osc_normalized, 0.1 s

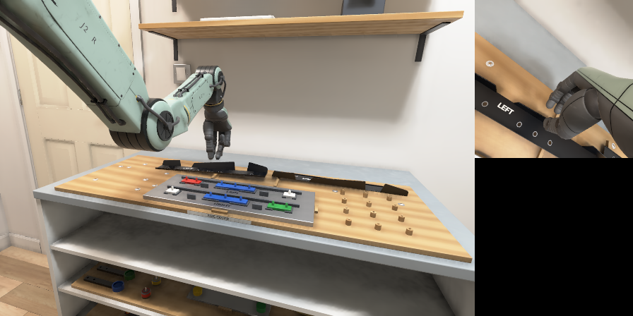R 604 434 71, -16 -17 -97, 76 61 -23, 18, tips 19 38 149, 31 75 150, 8 75 150, -14 48 80. Base. Camera 157 -350 312, 55 79 -27, 82 -57 3

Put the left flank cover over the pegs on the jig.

[-0.006, -0.008, -0.039, 0.000, 0.000, 0.000, 0.68, 0.000, 0.000, 0.000, 0.000, 0.000, 0.000, 0.000, 0.000, 0.000, 0.000, 0.000, 0.000, 0.000, 0.000, 0.000]
